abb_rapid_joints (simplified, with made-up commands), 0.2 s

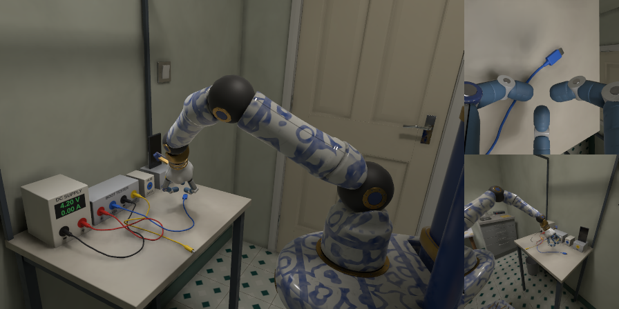R joints -6 55 -46 91 16 28 113, 546 -346 74, 7 -54 -84, -82 -50 26, 21, tips 0 -18 133, 16 9 132, -16 9 133. Torso joints 542. Base. Camera 288 668 564, 8 -94 -33, -99 -11 5
MoveAbsJ [-6.4,55.5,-46.3,91.3,15.8,27.9,112.6], v10, fine, tool0;
g_MoveTo 20.8;
Set_thumb [0.0,-18.4,132.9];
Set_index [15.6,9.3,132.1];
Set_middle [-16.1,9.4,132.7];
Set_torso [542.0];
Set_base [0.0,0.0,0.0];

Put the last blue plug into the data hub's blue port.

MoveAbsJ [-3.5,58.7,-46.2,88.5,17.1,28.8,114.1], v150, fine, tool0;
Set_thumb [0.0,-18.1,132.8];
Set_index [15.3,8.8,132.3];
Set_middle [-15.9,9.4,133.0];
Set_base [0.1,0.0,0.0];
